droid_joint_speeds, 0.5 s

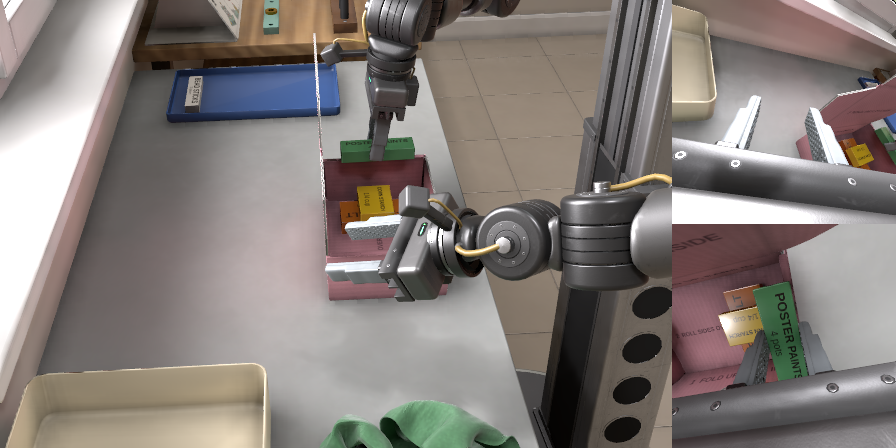R joints -8 15 -45 122 -13 -100 63, 260 -102 107, 15 -1 -99, -5 -100 1, 33. L joints -36 38 -4 121 -15 -4 40, 345 268 193, 76 -53 -38, -47 -85 25, 50. Torso joints 927. Base. Camera 429 1035 775, -8 -81 -58, -99 11 -3

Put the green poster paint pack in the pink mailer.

[0.39, -0.40, -0.46, -0.49, -0.07, -0.08, 0.49, 0.73, 0.00, 0.00, 0.00, 0.00, 0.00, 0.00, 0.00, 0.55, 0.000, 0.000, 0.000, 0.000]
